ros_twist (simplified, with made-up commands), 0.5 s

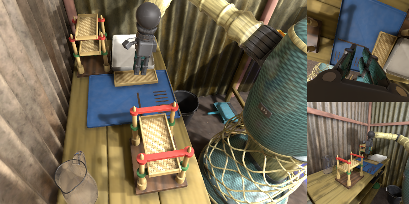R 560 -363 198, 14 -2 -99, -21 -98 -1, 20. Camera 792 303 766, -28 -61 -74, -93 38 4

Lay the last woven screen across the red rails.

twist: {linear: {x: -0.030, y: -0.180, z: -0.108}, angular: {x: 0.05, y: 0.25, z: -0.01}}
gripper: {position: 0.020}
